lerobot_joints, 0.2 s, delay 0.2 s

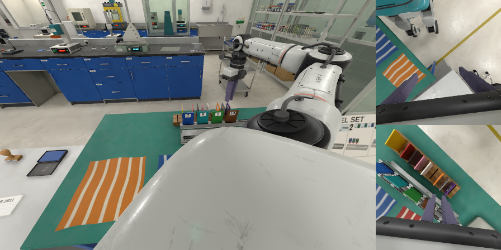R joints 71 109 -72 73 -84 91 -11, 207 -730 181, 0 0 -100, -42 -91 0, 18. L joints 128 40 -101 103 -59 97 -118, 406 173 338, 0 0 -100, 0 100 0, 128. Torso joints 394. Base. Head -62 42. Camera 109 -74 549, 35 -66 -67, -88 -47 0
{"right_j1.pos": 70.9, "right_j2.pos": 109.1, "right_j3.pos": -72.5, "right_j4.pos": 72.6, "right_j5.pos": -83.8, "right_j6.pos": 91.1, "right_j7.pos": -10.7, "right_grip.pos": 14, "left_j1.pos": 127.6, "left_j2.pos": 40.1, "left_j3.pos": -100.9, "left_j4.pos": 102.6, "left_j5.pos": -59.2, "left_j6.pos": 97.3, "left_j7.pos": -118.1, "left_grip.pos": 100, "t1.pos": 393.5, "forward.pos": 0.0, "left.pos": 0.0, "turn_left.pos": 0.0, "pan.pos": -62.0, "tilt.pos": 41.9}

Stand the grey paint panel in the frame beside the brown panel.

{"right_j1.pos": 68.6, "right_j2.pos": 104.5, "right_j3.pos": -69.2, "right_j4.pos": 65.2, "right_j5.pos": -85.1, "right_j6.pos": 92.2, "right_j7.pos": 3.6, "right_grip.pos": 14, "left_j1.pos": 127.7, "left_j2.pos": 40.1, "left_j3.pos": -100.9, "left_j4.pos": 102.6, "left_j5.pos": -59.2, "left_j6.pos": 97.4, "left_j7.pos": -118.1, "left_grip.pos": 100, "t1.pos": 393.5, "forward.pos": 0.0, "left.pos": 0.0, "turn_left.pos": 0.0, "pan.pos": -62.0, "tilt.pos": 41.9}
